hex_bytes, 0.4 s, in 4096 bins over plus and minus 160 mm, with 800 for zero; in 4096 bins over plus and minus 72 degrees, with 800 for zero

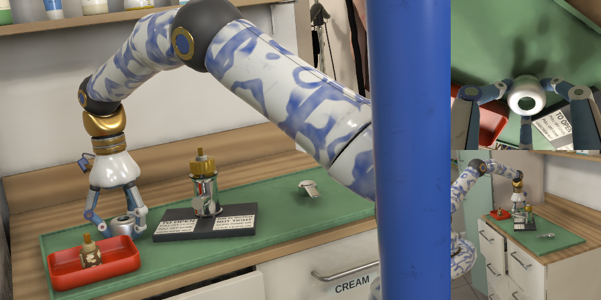R -232 366 930, 0 100 0, 94 0 35, 46, tips 0 -30 146, 28 17 146, -26 15 146. Base. Camera 1278, -3 25 97, 99 12 0

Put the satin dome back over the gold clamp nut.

7F188848880E7FD7CDC80800800800800800800800800800800800800
